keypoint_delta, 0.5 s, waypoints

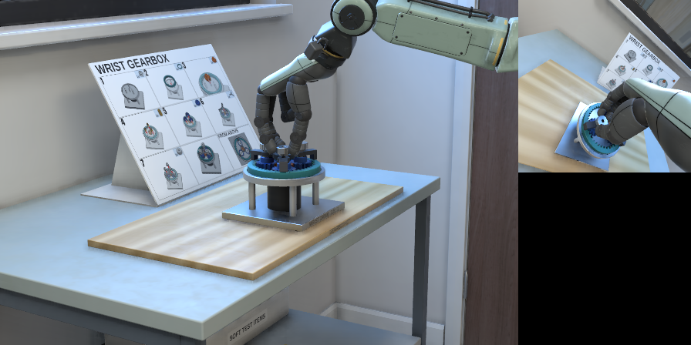R 39 304 1436, -2 100 1, -78 -2 63, 17, tips 18 38 149, 31 74 150, 8 74 149, -13 51 68. Camera 451, 0 24 97, 100 2 0

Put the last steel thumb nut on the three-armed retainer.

R497502499478500503526500501t502512497i499497499m500493497r500500500
